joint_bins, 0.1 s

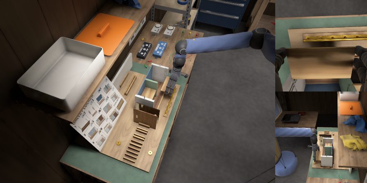R joints 79 53 -92 80 -76 -6 27, 831 -501 124, 4 1 -100, 2 100 1, 146, tips 0 -86 177, 15 82 179, -15 84 179. Torso joints 902. Base. Camera 615 493 1332, 28 -54 -79, -89 -45 -1

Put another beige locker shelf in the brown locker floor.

128 127 128 126 128 128 127 221 128 128 128 128 128 128 128 128 128 128 128 128 128
